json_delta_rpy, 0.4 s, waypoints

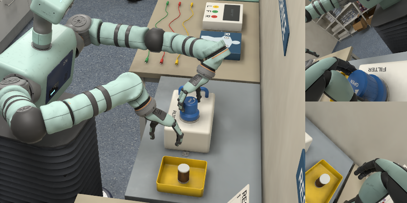R 589 -195 209, 0 0 -100, 100 5 0, 64, tips 12 1 105, 18 78 106, 3 78 105. L 598 57 159, 0 0 -100, 57 82 0, 63, tips 12 -2 105, 18 -77 105, 3 -77 105. Base. Camera 896 -1145 1091, -27 75 -60, 95 33 -2

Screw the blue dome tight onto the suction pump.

{"right": {"position": {"x": -0.2, "y": 1.3, "z": 0.4}, "rotation": {"roll": -0.1, "pitch": 0.0, "yaw": 0.0}, "grip": 0.80, "thumb": {"thumb_x": 0.0, "thumb_y": -0.3, "thumb_z": 0.0}, "index": {"index_x": 0.0, "index_y": 0.2, "index_z": 0.0}, "middle": {"middle_x": 0.0, "middle_y": 0.2, "middle_z": 0.0}}, "left": {"position": {"x": -0.5, "y": 2.0, "z": 0.5}, "rotation": {"roll": 0.2, "pitch": -0.5, "yaw": 41.6}, "thumb": {"thumb_x": 0.1, "thumb_y": -0.4, "thumb_z": 0.0}, "index": {"index_x": 0.0, "index_y": 0.3, "index_z": 0.0}, "middle": {"middle_x": 0.0, "middle_y": -0.2, "middle_z": 0.0}}, "base": {"forward": -0.1, "left": -0.1, "turn_left": 0.0}}
